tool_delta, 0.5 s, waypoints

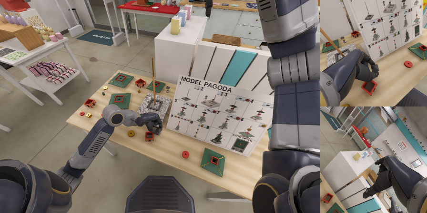R 147 82 516, 16 89 42, -10 -41 91, 72, tips 15 -12 123, 16 105 124, 6 44 75, -10 40 66, -22 39 60. L -7 526 260, 41 86 -30, -58 0 -81, 3, tips 15 -33 124, 17 -59 126, 6 -44 66, -10 -41 58, -21 -40 53. Base. Camera 594, 0 79 61, 100 0 0

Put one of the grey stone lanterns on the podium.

R500500500500500500499t500500500i500500500m500500500r500500500l500500500 L462451463515500475497t503485495i501514495m500499497r499497498l500499498
